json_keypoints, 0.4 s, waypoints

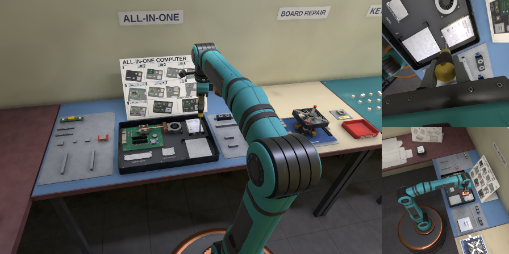R 559 88 180, 0 0 -100, 100 -10 0, 31. Camera -293 213 786, 75 -8 -65, -7 -100 3
{"arm": {"points": [559.4, 87.5, 299.7, 533.7, 89.9, 179.8, 584.3, 85.1, 179.6]}}

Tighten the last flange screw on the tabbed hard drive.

{"arm": {"points": [562.9, 84.3, 297.6, 552.1, 102.2, 177.6, 572.8, 66.4, 177.5]}}
